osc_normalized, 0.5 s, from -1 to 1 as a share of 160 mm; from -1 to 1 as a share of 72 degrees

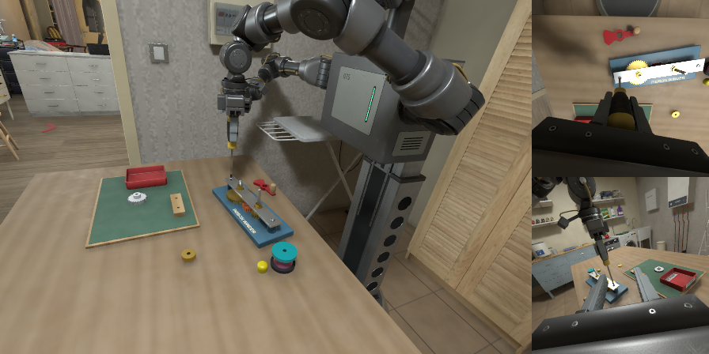R 476 -236 217, 45 89 -4, 89 -45 0, 46. L 511 -19 202, 1 0 -100, 14 99 0, 29. Base. Camera 673 699 462, -32 -82 -47, -94 32 8

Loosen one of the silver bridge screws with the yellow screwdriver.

[0.000, 0.000, 0.000, 0.000, 0.000, 0.000, 0.16, -0.012, -0.008, 0.000, -0.001, 0.005, 0.742, 0.99, 0.000, 0.000, 0.000]
